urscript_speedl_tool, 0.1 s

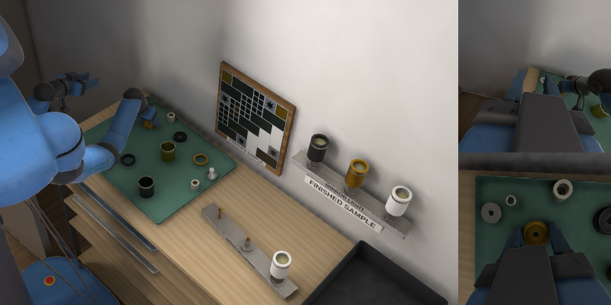R -212 1551 1607, 21 90 39, 88 0 -48, 56. L -428 1340 1599, 55 32 77, 81 0 -58, 42. Base. Camera 1573, 5 73 68, 100 -8 0

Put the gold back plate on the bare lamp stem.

speedl(in_tool([0.013, 0.004, -0.030, 0.00, 0.00, 0.00]), a=5) # right
rq_move(141) # right
speedl(in_tool([0.000, 0.000, 0.000, 0.00, 0.00, 0.00]), a=5) # left
rq_move(142) # left
set_base([0.000, 0.000, 0.00])
